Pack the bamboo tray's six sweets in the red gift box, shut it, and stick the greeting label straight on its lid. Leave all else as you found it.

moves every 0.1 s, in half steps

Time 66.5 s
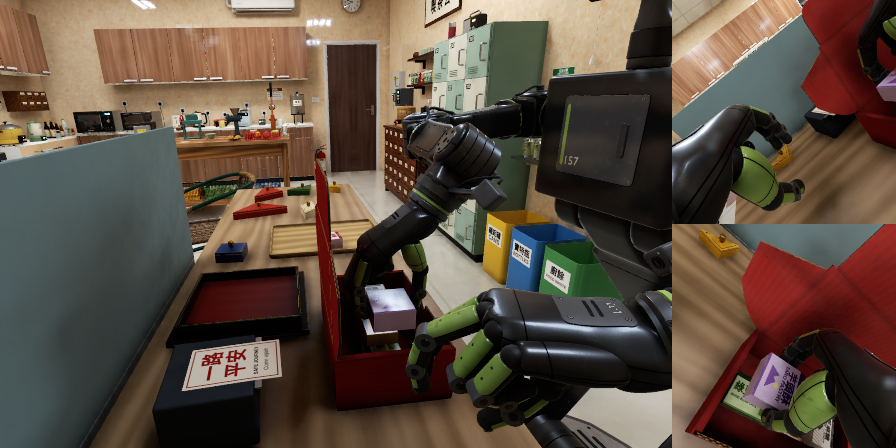C518 R519571363500600500401500488052t515511624i524579625m506579625r490542556l478542551e548522444 L526561309449585514582553478046t515484624i524423625m507422625r490460566l479461560e638562306

hold
hold
R501520503
R501544503
R501560503
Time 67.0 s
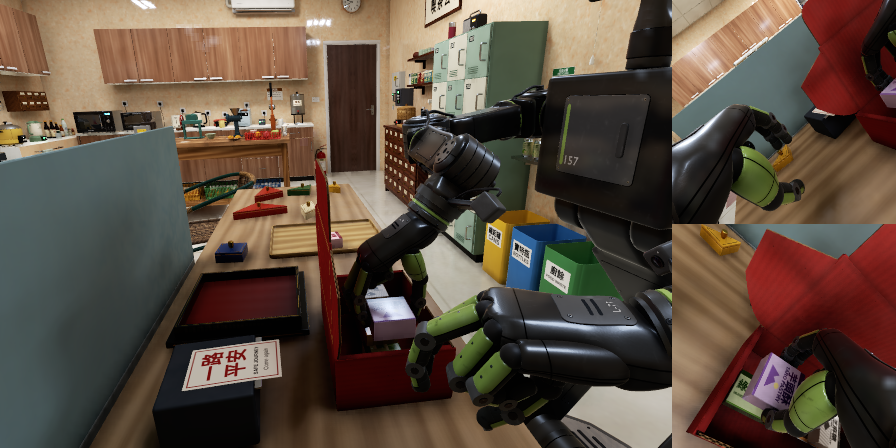C518 R519576363500600500401500488052t515511624i524579625m506579625r490542556l478542551e548525444 L526561309449585514582553478046t515484624i524423625m507422625r490460566l479461560e638562306

R500562504
R500554504t502509500r500501500
R501538503
R502516501
hold
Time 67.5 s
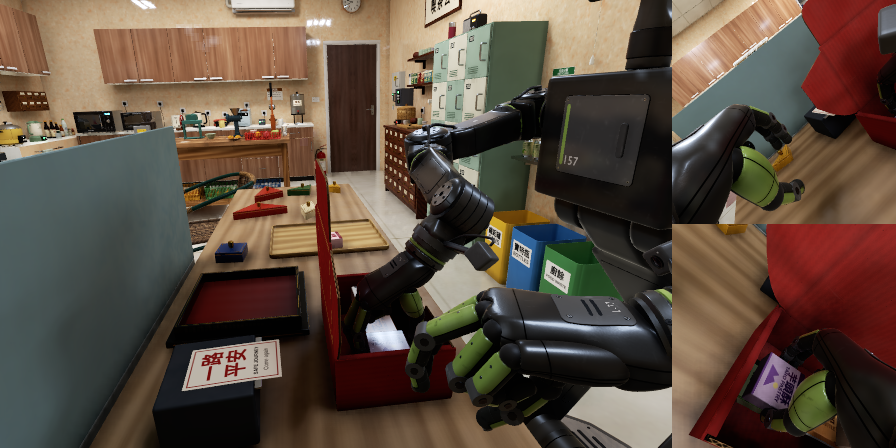C518 R519589363500600500401500488052t517511625i524579625m506579625r490543556l478542551e550531443 L526561309449585514582553478046t515484624i524423625m507422625r490460566l479461560e638562306

hold
hold
hold
Rt500507499i499496499m500497499
Rt500502500i500499500m500499500
Rt500499500i500501500m500501500
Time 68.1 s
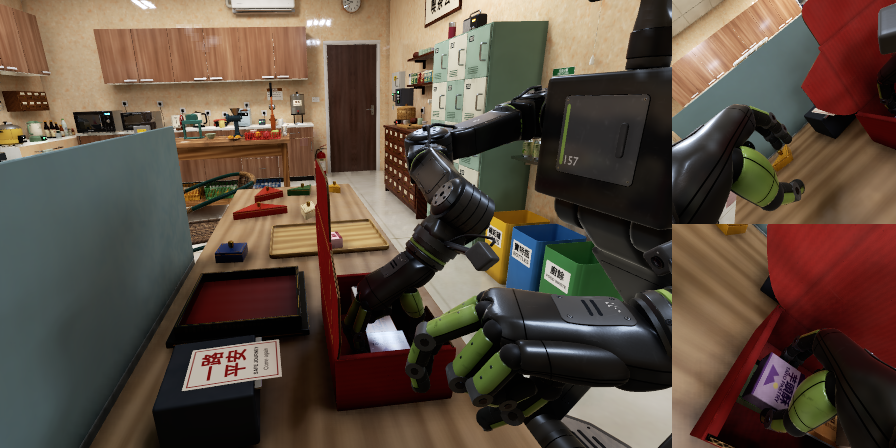C518 R519589363500600500401500488053t517510624i523579625m506579625r490543556l478542551e550531443 L526561309449585514582553478046t515484624i524423625m507422625r490460566l479461560e638562306

Rt500497500i500503500m500503500
Rt500495500i500505500m500505500
Rt499493500i500509500m500509500r500498504l501498503
Rt499497500i500507500r500499504l501497504
Rr500498507l500499503
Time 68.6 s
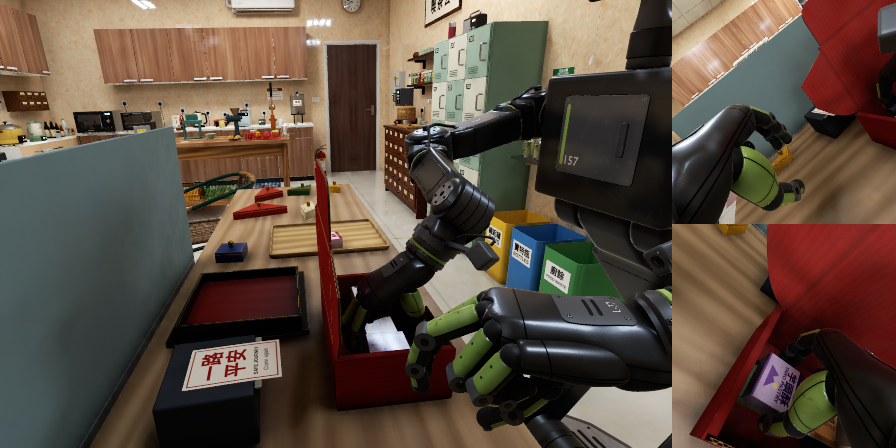C518 R519589363500600500401500488069t516504625i524588625m506588625r490541559l478540553e550531443 L526561309449585514582553478046t515484624i524423625m507422625r490460566l479461560e638562306

R501496503t499501500m500501500l500500502
R502478504r500500503l500500502
R502454504r500500502
R502432504r500500502l500500502
R502422513r500500502
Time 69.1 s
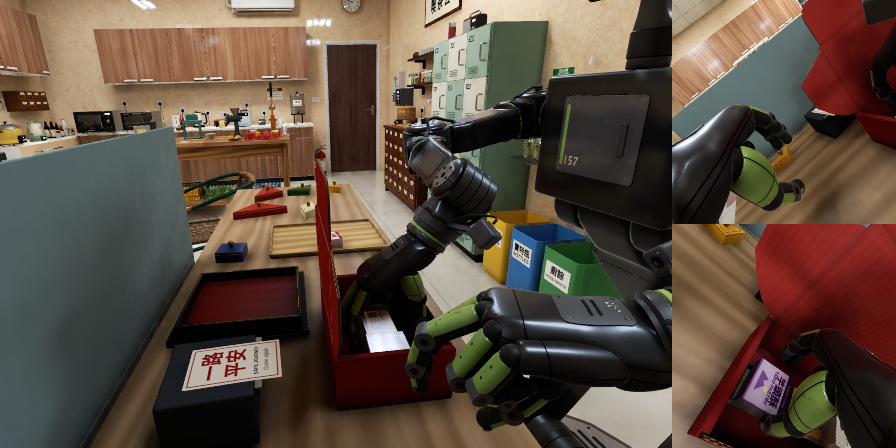C518 R519580363500600500401500488069t515505625i524589625m506589625r490540565l478540557e548526444 L526561309449585514582553478046t515484624i524423625m507422625r490460566l479461560e638562306

R501438545l501500502e480476542
R498462578500498500500e472494574
R494482599
R495492606l500499501
R496496607501498498500
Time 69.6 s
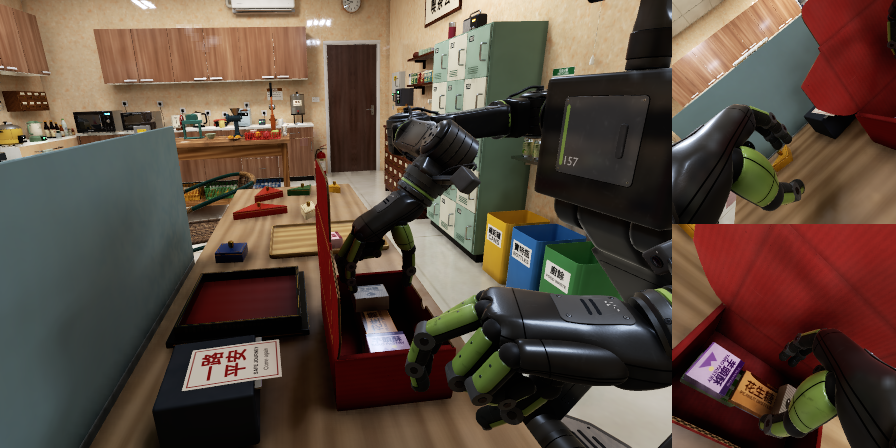C518 R518571383499600499401499488069t515505625i524589625m506589625r490541566l479540559e542523464 L526561310449585514582553478046t515484624i524423625m507422625r490460566l479461560e638562306

R498496606
R496496605
R496496605
R495496606501498498500
R495496606
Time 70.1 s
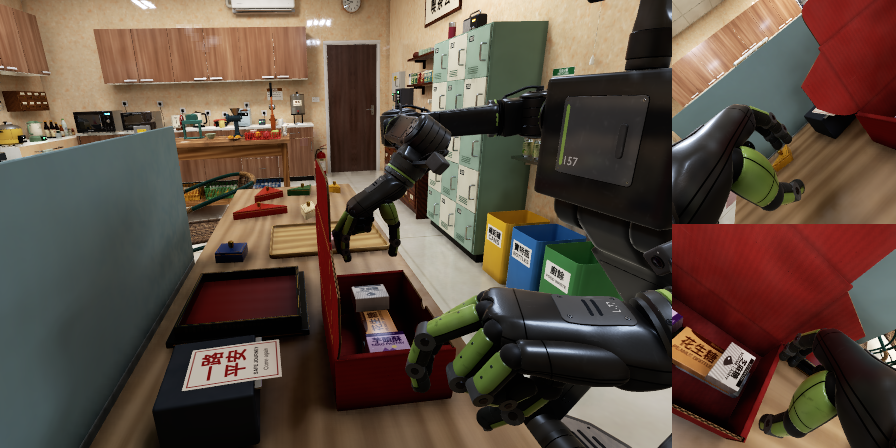C518 R516570411500600500401500486069t515505625i524589625m506589625r490540566l478539559e542521492 L526561309449585514582553478046t515484624i524423625m507422625r490460566l479461560e638562306

R495496606
R493496605500498500500
R489498605
R485500603500498500500
R481502603500496500500
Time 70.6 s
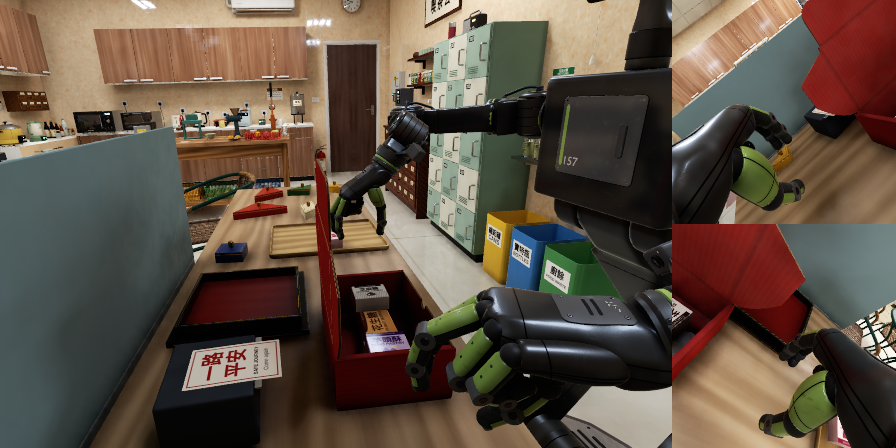C518 R513570439500600500401500484069t515505625i524589625m506589625r490540566l478539559e553520519 L526561310449585514582553478046t515484624i524423625m507422625r490460566l479461560e638562306

R478502603500496500500
R473504603500496500500
R470504601500496500500
R467506599500496500500
R467506599499496502500
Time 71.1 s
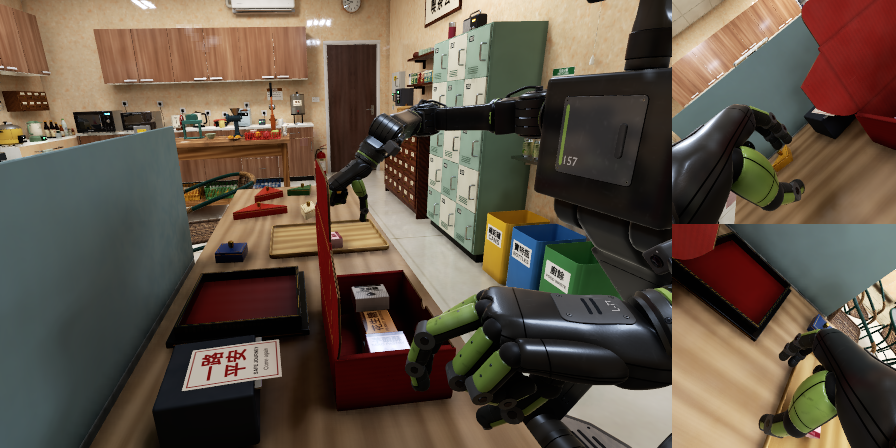C518 R506572466500600500402500480069t515505625i524589625m506589625r490540566l478539559e569520537 L526561310449585514582553478046t515484624i524423625m507422625r490460566l479461560e638562306

R467506599499496502500
R467508599500496500500
R467518590500496500500
R473528577499496502500
R485538549501496503500
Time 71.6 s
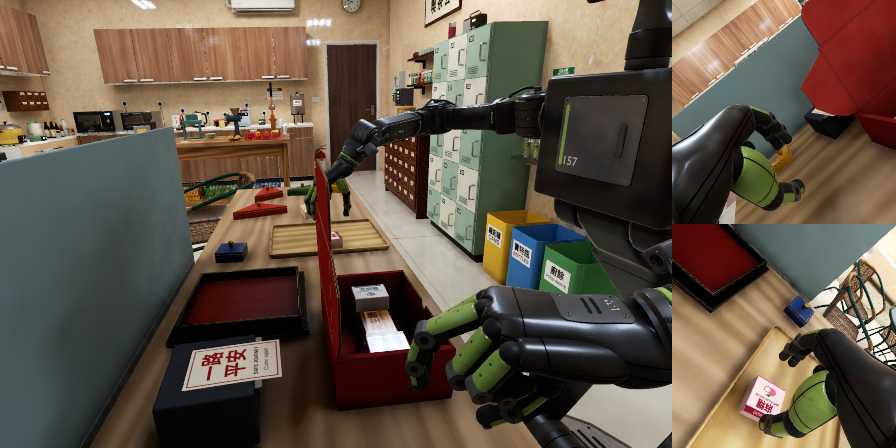C518 R497576490500600500403500476069t515505625i524589625m506589625r490540566l478539559e579520545 L526560310449585514582553478046t515484624i524423625m507422625r490460566l479461560e638562306

R494538522
R500524504500498500500
hold
hold
hold
hold
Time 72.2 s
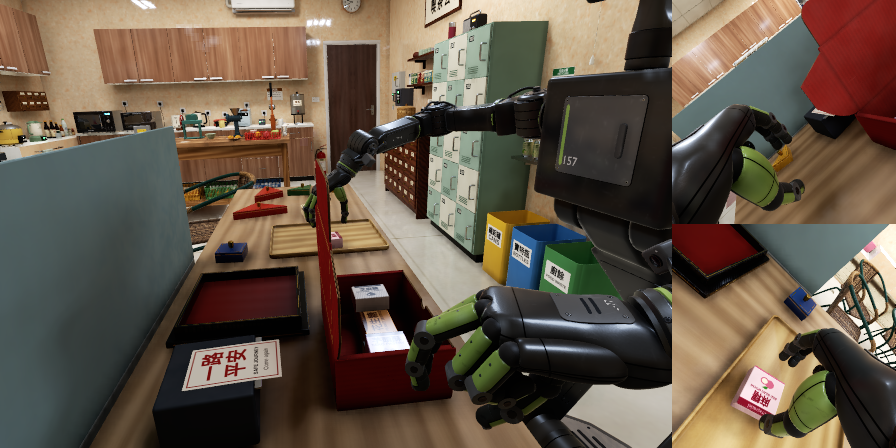C518 R496582493500600500403500475069t515505625i524589625m506589625r490540566l478539559e580521545 L526561310449585514582553478046t515484624i524423625m507422625r490460566l479461560e638562306

hold
hold
R501498498
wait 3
R502516501500502500500
R501534503
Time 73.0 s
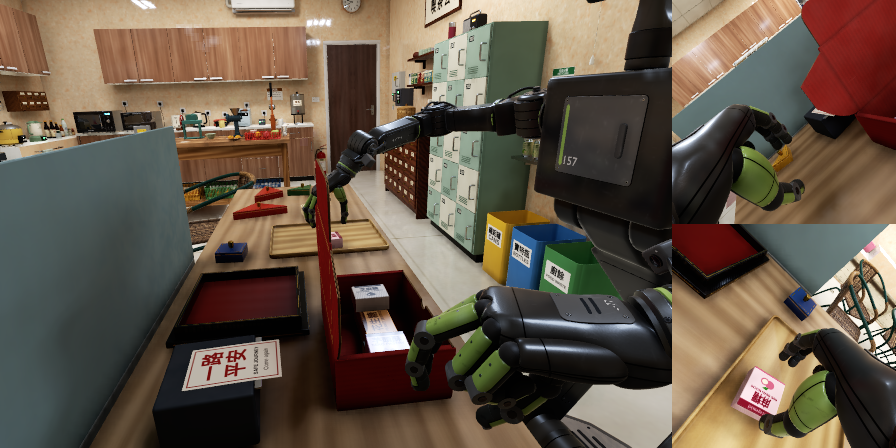C518 R496583493500600500403500475069t515505625i524589625m506589625r490540566l478539559e579521545 L526560310449585514582553478046t515484624i524423625m507422625r490460566l479461560e638562306

R501546503
R502548501
R503544499
R502536501502502501500
R502520501
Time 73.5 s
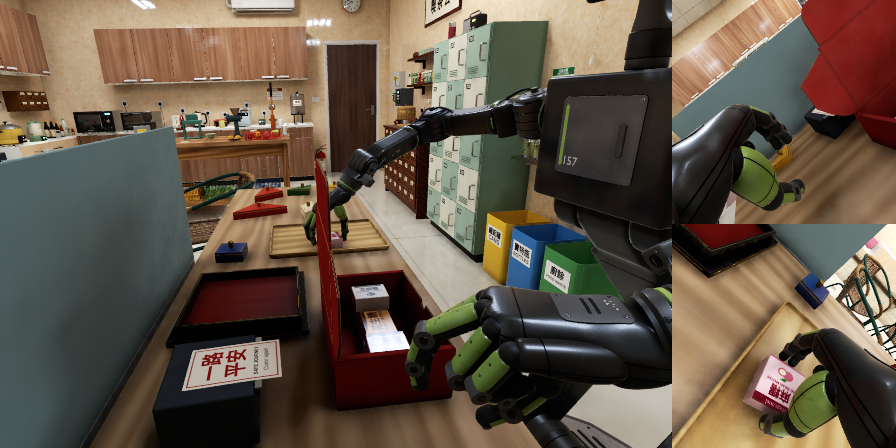C518 R496595493500600500403500476069t515505625i524589625m506589625r490540566l478539559e578525543 L526561310449585514582553478046t515484624i524423625m507422625r490460566l479461560e638562306

R502504501500500500500
hold
hold
Rt500504500i500495500m500495500
hold
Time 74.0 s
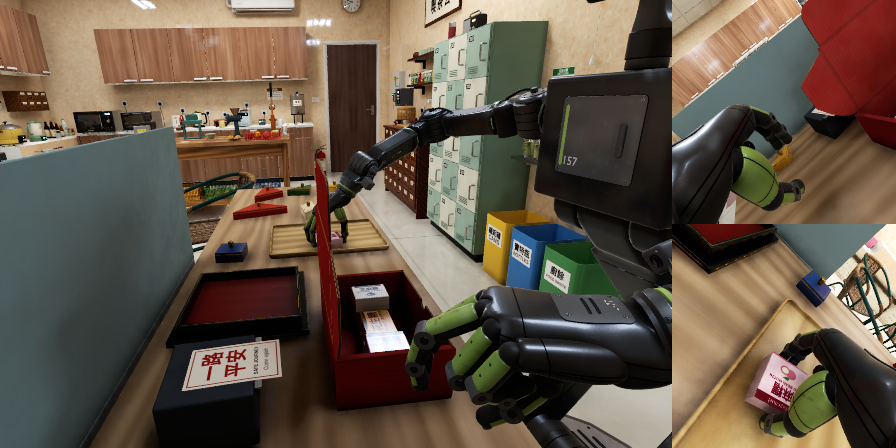C518 R496596493500600500403500476065t515506625i523586625m506586625r490540566l478539559e577525543 L526561310449585514582553478046t515484624i524423625m507422625r490460566l479461560e638562306

Rt500504500i500495500m500495500
R503498499t500504500i500495500m500495500
Rt500504500i500495500m500495500
Rt500504500i500495500m500495500
Rt499500500i500499500m500499500
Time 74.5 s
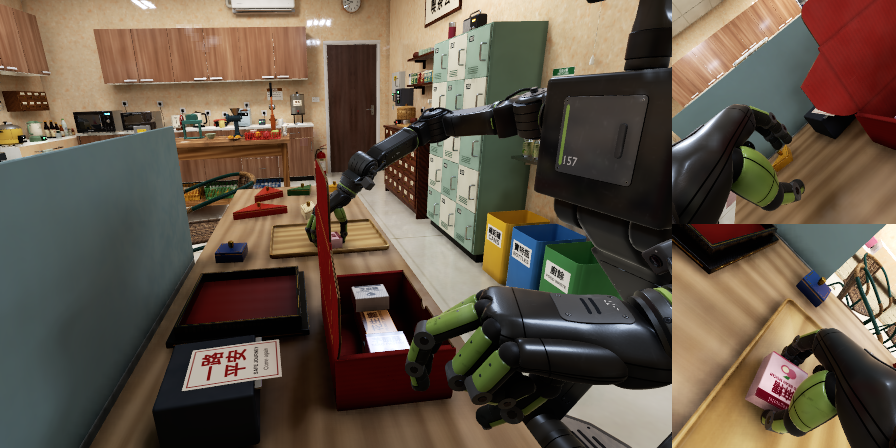C518 R496596493500600500403500476055t515510625i524580625m506580626r490540566l478539559e577525543 L526561310449585514582553478046t515484624i524423625m507422625r490460566l479461560e638562306

Rt500505500i500499500m500498500r500500499
Rt501510499i500497500m500497499r500500497l501500497
hold
R502494501t501509499i500495499m500495499r500500497
R502476501i500494499m500494499r500500497l501501497
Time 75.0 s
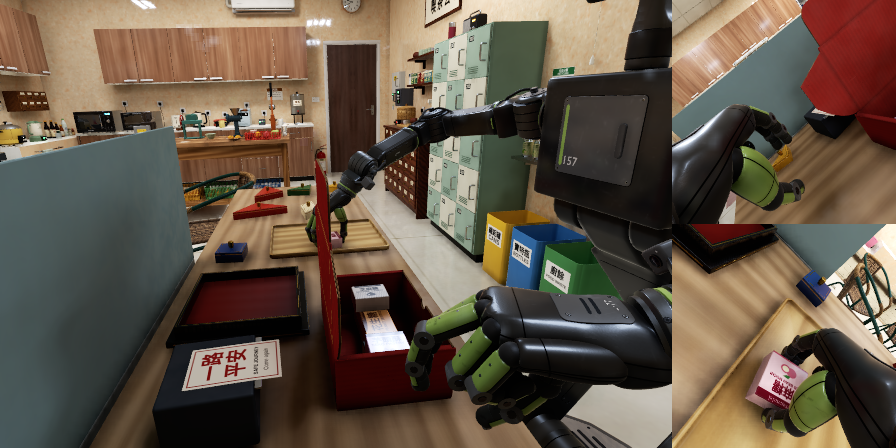C518 R496596494500600500403500476054t515511624i524580625m507580625r490540562l479539556e578525543 L526561310449585514582553478046t515484624i524423625m507422625r490460566l479461560e638562306

R501452498
R502424497t500509500r500500497l500501498
R505408491500502500500i499496500r500501497l500500498
R514406469500504500500e497474501
R522420443500504500500r500501497l500501498
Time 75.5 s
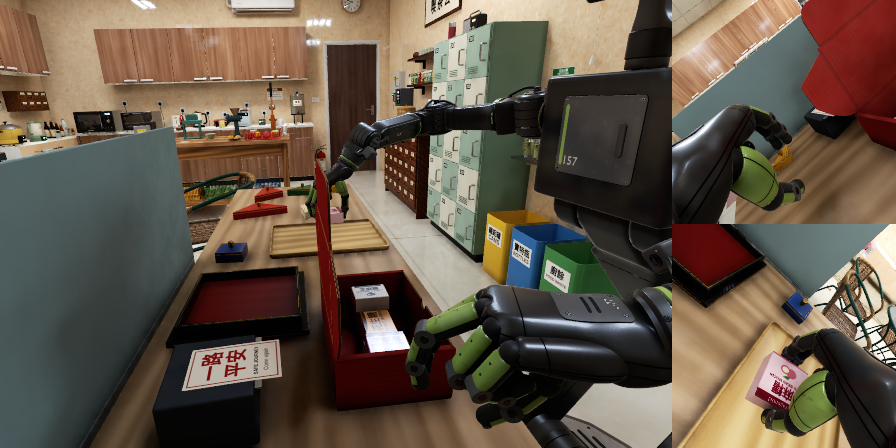C518 R497575489500600500402500478053t515511625i523579625m507579625r490541558l479540553e579520545 L526560310449585514582553478046t515484624i524423625m507422625r490460566l479461560e638562306

R529446420500504500500
R536474405501504498500
R537488399501504498500m500496499r500501499l500501499
R538494397500504500500
R538496397500504500500
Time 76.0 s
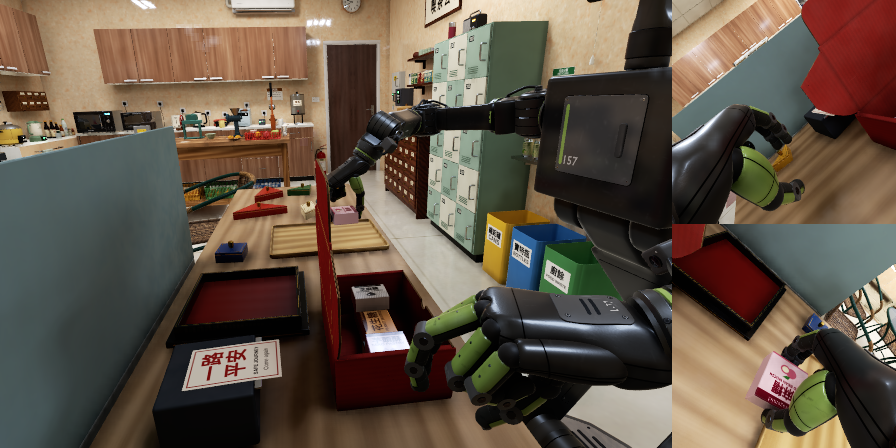C518 R507570463500600500402500482054t515511625i523579625m507580625r490542556l478542551e569520537 L526561310449585514582553478046t515484624i524423625m507422625r490460566l479461560e638562306

R537498399e440504441
R533498398501504498500e435500429
R528498395e434500419
R524498393500502500500
R520498396500502500500
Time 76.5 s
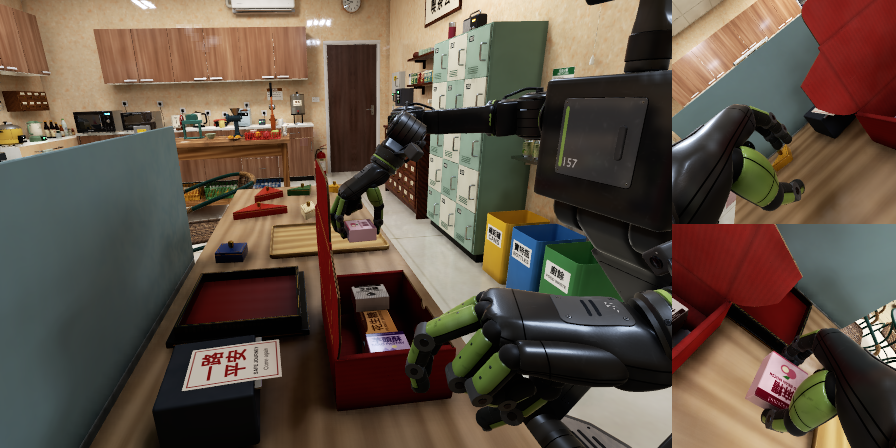C518 R514570435500600501401500485053t515511625i523579625m507580625r490542556l478542551e552521517 L526561310449585514582553478046t515484624i524423625m507422625r490460566l479461560e638563306

R516498395
R511500395500502500500
R507502395499502502500
R505502394499502502500
R507502395
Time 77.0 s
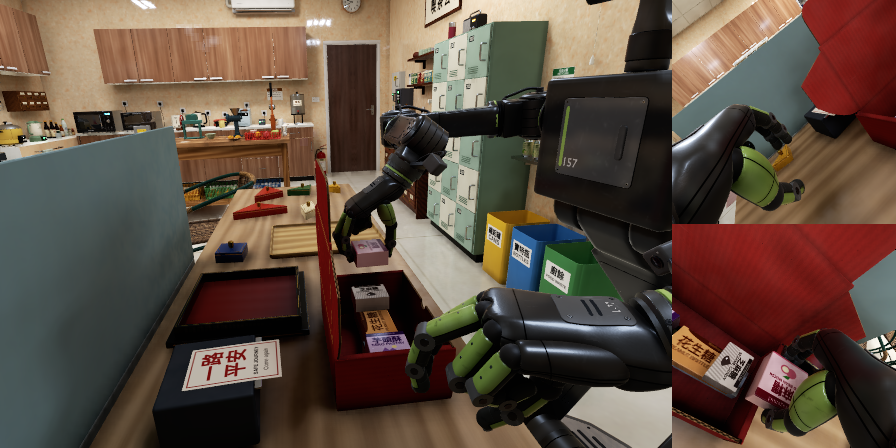C518 R516571406500600501401500487053t515511625i523579625m507580625r490542556l478542551e542522489 L526561309449585514582553478046t515484624i524423625m507422625r490460566l479461560e638563306

R506500396500502500500
R504500400
R505500405
R506498424
R503498448497502501500
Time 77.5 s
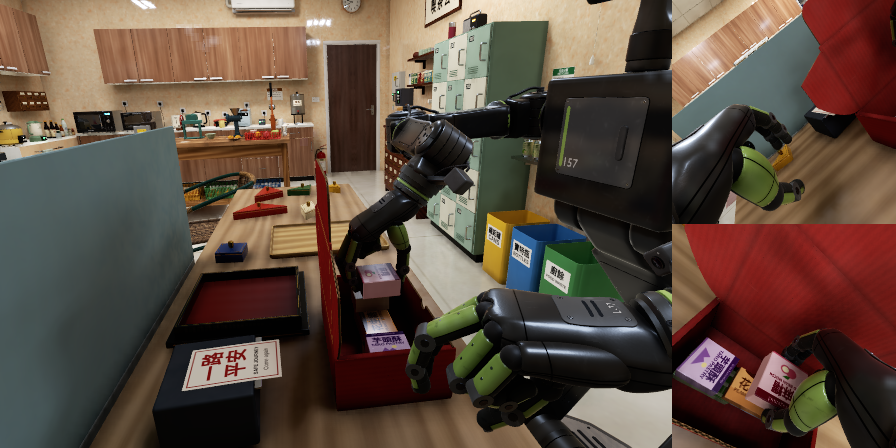C518 R517571381501600501401501488053t515511625i523579625m507580625r490542556l478542551e542522463 L526561309449585514582553478046t515484624i524423625m507422625r490460566l479461560e638563306

R501498475
R501498494499500502500
hold
hold
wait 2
R502496504
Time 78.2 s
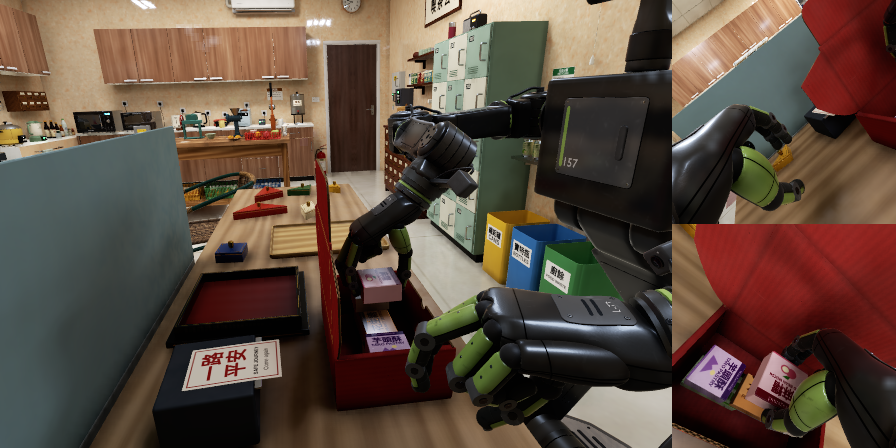C518 R517572379500600500401500488053t515511625i523579625m507580625r490542556l478542551e543522459 L526561309449585514582553478046t515484624i524423625m507422625r490460566l479461560e638563306

R501498505
hold
hold
hold
R501514503
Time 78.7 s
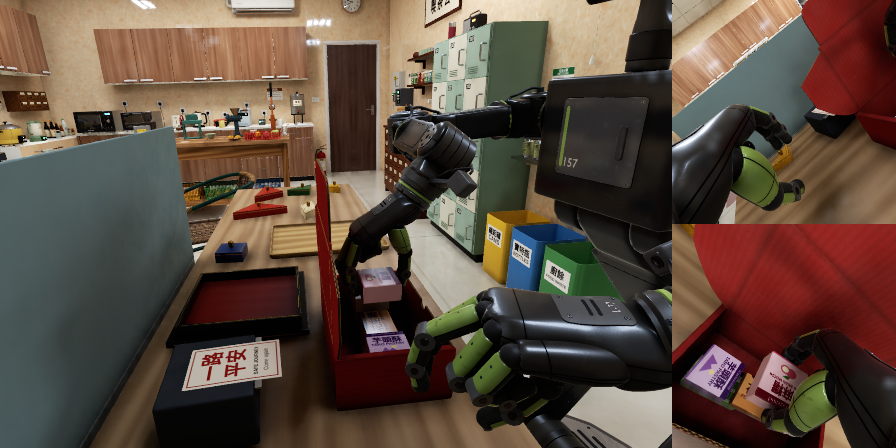C518 R517572379500600500401500488053t515511625i523579625m507580625r490542556l478542551e543522460 L526561309449585514582553478046t515484624i524423625m507422625r490460566l479461560e638563306

R498534503
R498546503
R501548503e505534499
R501542503
R501530503
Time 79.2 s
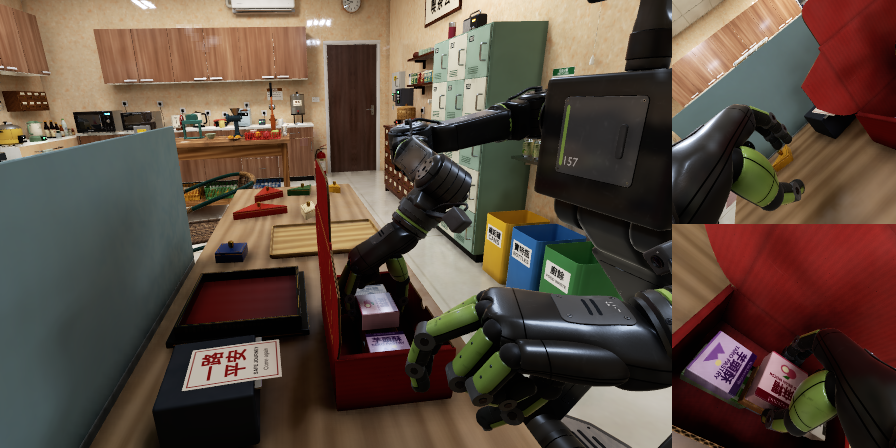C518 R516584379500600500401500488053t515511625i523579625m507580625r490542556l478542551e543529459 L526561309449585514582553478046t515484624i524423625m507422625r490460566l479461560e638562306

R502514504
R503502502
hold
hold
Rt500507500i500497500m500497500 L497482517499496497500
R501494503t500502500i500499500m500499500 L491464534499492495500
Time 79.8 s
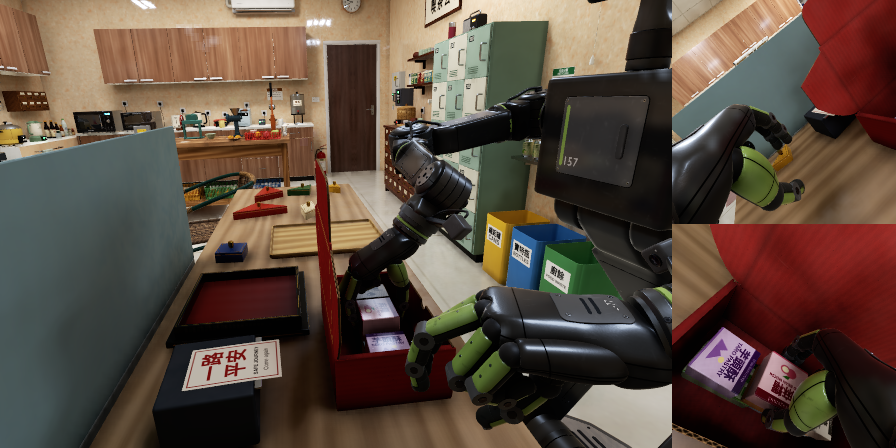C518 R517585379500600500401500488054t515511625i523580625m507580625r490542556l478542551e544530459 L526560311449585514583552479046t515484624i524423625m507422625r490460566l479461560e638562306

R501474503t500499500i500501500m500501500 L487446553498490492500
R501452505t500497500i500503500m500503500 L483434567499486490500
R502432520496498502500t500496500i500505500m500505500 L482426573499484490500
R501428540493496503500 L481424575498484487500
R498446573488494504500t500499500i500503500m500503500r500498503l500499501 L480424577498484487500
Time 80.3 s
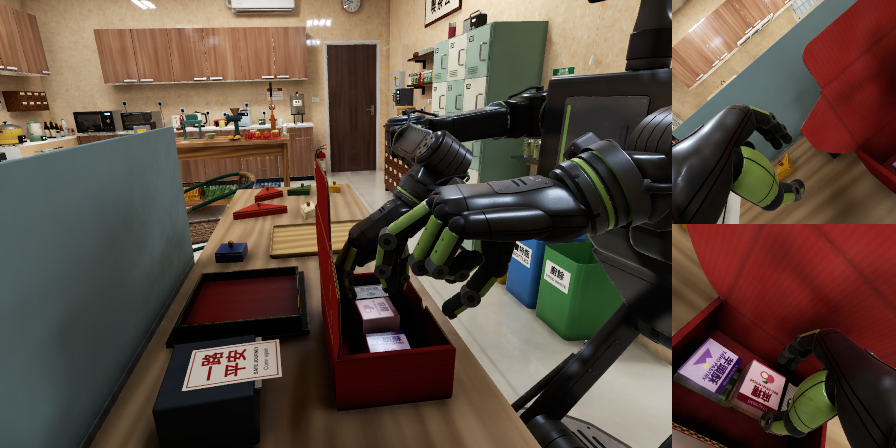C518 R516573383498600498401498487063t515507625i524584625m507585625r490542556l478542551e542523465 L521543327457590506589544489046t515484624i524423625m507422625r490460566l479461560e622556305

R497468598483492506500r500498506l501498505 L478424576500484488500
R498482613481490508500i500501500r500500505l500498504 L480424577500484488500
R499484611481490508500r500500503l501498504e522514643 L480424577498484487500
R499484611481490508500r500500502l500499504 L479426574498484487500
R499484611483490509500r500500502 L475430573497484489500
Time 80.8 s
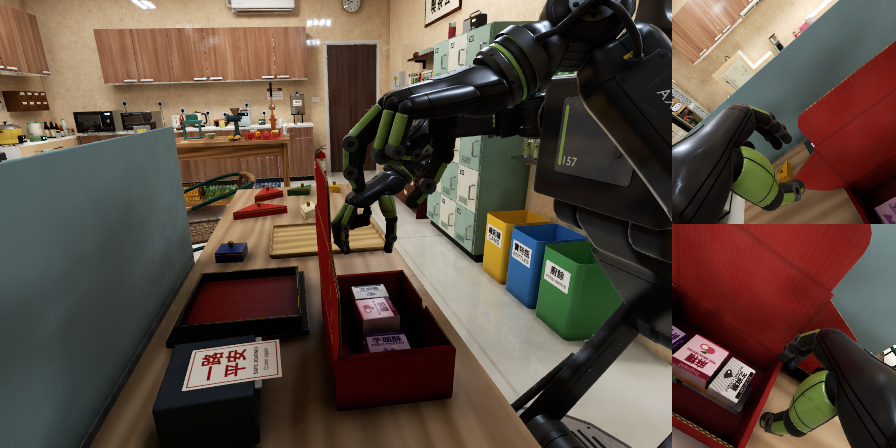C518 R515567411492598481403488479064t515507625i524586625m507586625r490541562l479539557e545524502 L516524346467594500594533504046t515484624i524423625m507422625r490460566l479461560e595542314

R499484611481490508500r500500502l500500503 L463444573498486492500
R497482610481490508500r500500502 L452462572500490493500
R497484610481490508500r500500502 L441484563500494496500
R497484603483492509500 L439502552
R497486582487494506500 L448510536
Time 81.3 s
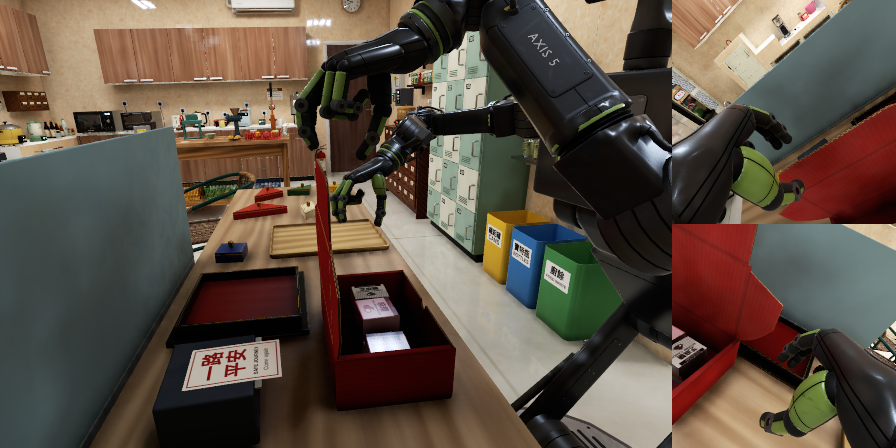C518 R514563439487593465406477473064t515507625i524586625m507586625r490541565l478539560e567523536 L502516364473596497595527511046t515484624i524423625m507422625r490460566l479461560e577530330

R499490556491494504500 L462508524499500502500
R501492526 L480506509
R500496507
hold
hold
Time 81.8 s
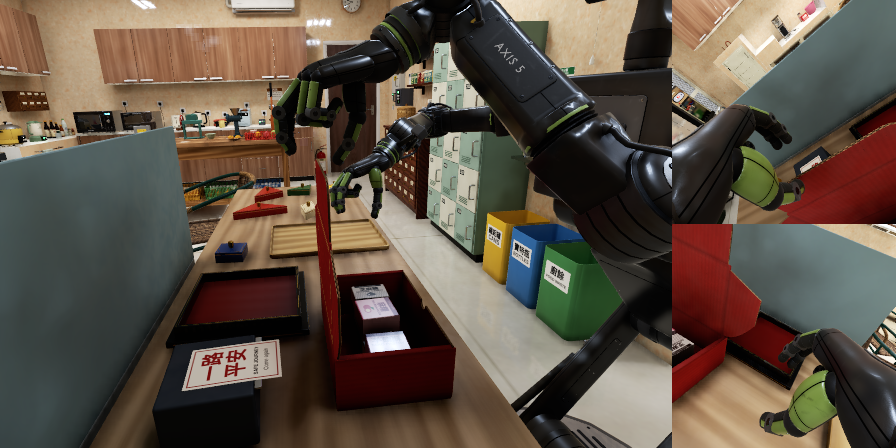C518 R514561447487591461408474472064t515507625i524586625m507586625r490541566l478539560e575522542 L496518367472596496595528511046t515484624i524423625m507422625r490460566l479461560e575530334

hold
hold
R504498498
R503498495
hold
hold
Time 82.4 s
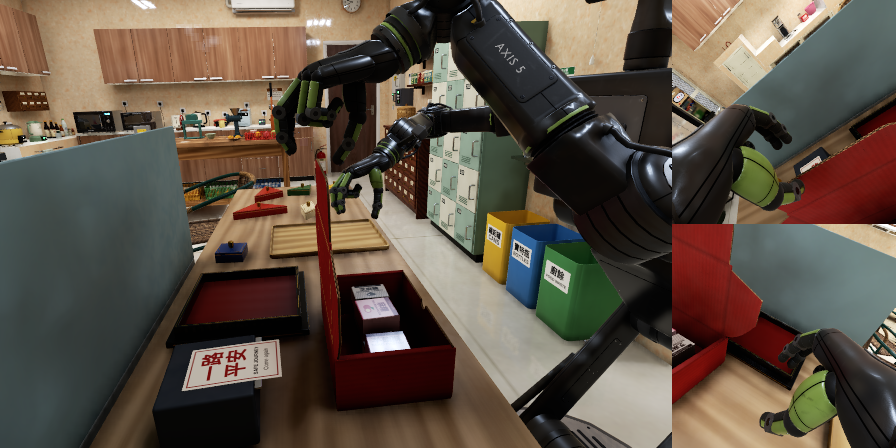C518 R514562446487591461408474472064t515507625i524586625m507586625r490541566l478539560e575522542 L496518367472596496595528511046t515484624i524423625m507422625r490460566l479461560e575530334

R503498499
hold
L503504499t500488500i500512500m500512500
L504516500
L505526499t500489500i500513500m500513500
L507528497t500490500i500511500m500512500
L505528499t500491500i500506500m500506500
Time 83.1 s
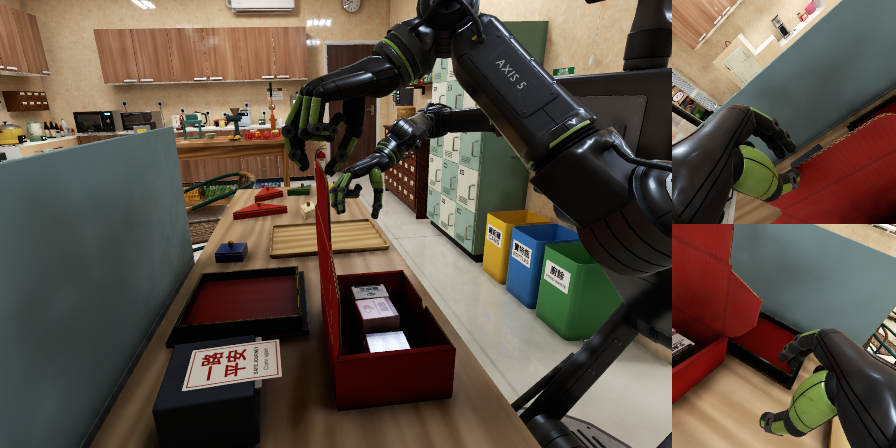C518 R514562446487591461408474472064t515507625i524586625m507586625r490541566l478539560e575522542 L497523367472596496595528511016t515470624i524439626m507438626r490460566l479461560e576533333

L505530499501500498500t500497500i500505500m500505500
L505530499t500497500
L507526500t500494498i499505498m499505498r500500499l500500499
L504518500t501485495i498508497m499508496r500500497l500500497
L503508499t500500501i500499500m500499500r499500500l501500500
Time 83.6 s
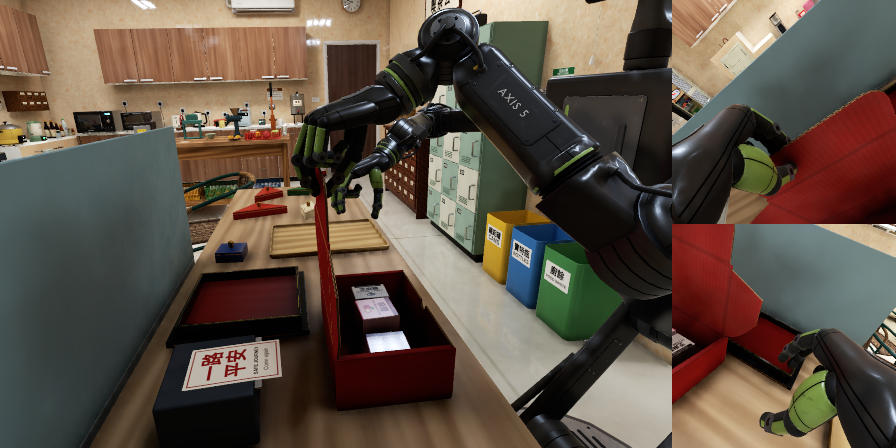C518 R514562446487591461408474472064t515507625i524586625m507586625r490541566l478539560e575522542 L498530368473596497595527511000t515461623i523446625m506446624r490460565l479461558e578539332

L505502499499500506500t500503501i501498501m500498501r500500501l500500501
L510504499499500518500t500499500i500501500m500501500r500500501l500500501
L513502498497500528500t501492497i499504498m500504498r500500497l500500497
L514500499497500533500t501494498i499504499m500504499
L517500499497500536500t500497499i500502499m500502499r500500497
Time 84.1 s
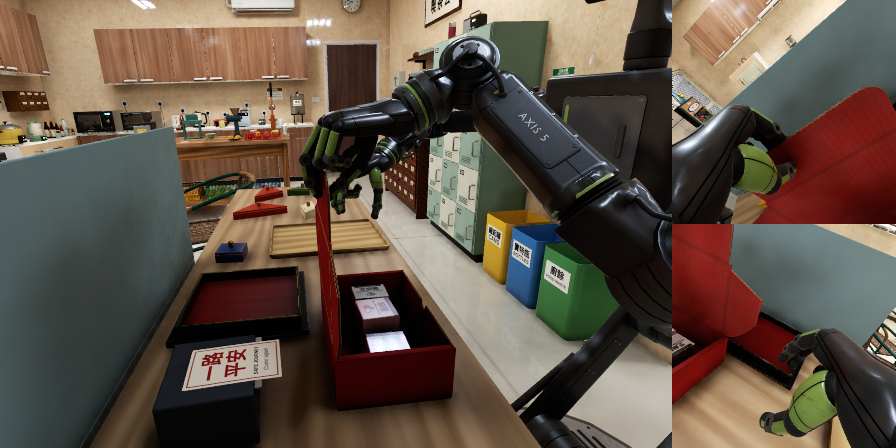C518 R514562446487591461408474472064t515507625i524586625m507586625r490541566l478539560e575522542 L499531368456590494589544511001t515461623i523445625m506445625r490460563l479461557e583545328

L521502501497500536500t500499500i500502500m500502500r500500497l501499498
L521504501496500535500t500499500i500501500m500501500r500499498l500499498
L521506501496500535500t500499500l500499499
L519510500497500536500t500499500m500499500r500499501l500500501
L519512500497500536500t500499500r500500502
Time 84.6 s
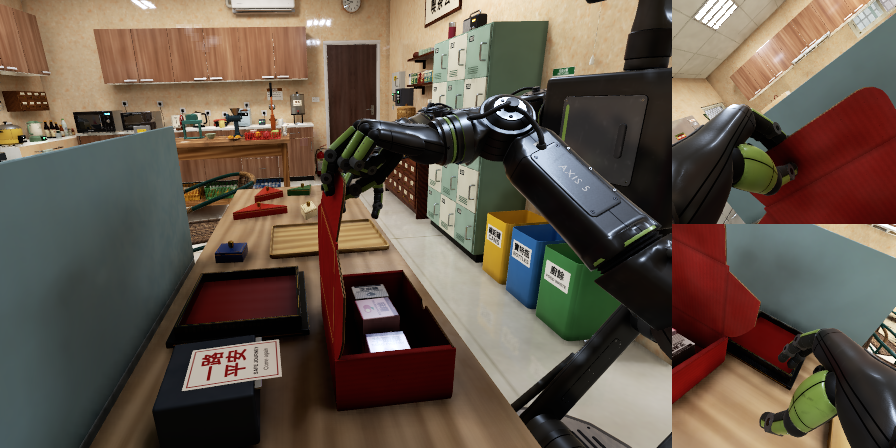C518 R514561446487591461408474472064t515507625i524586625m507586625r490541566l478539560e575522542 L503531368429570491570571509004t515463624i524442626m506445625r490459561l478460555e594558325

L518516501496500535500l501501502e550546495
L516520500496500535500t499500500i499504499m500501500r500500502e552546499
L516524500497500536500l500500502e555552505
L516528500497500536500t500501500
L514538499496500535500m500499500r500500501l500500501
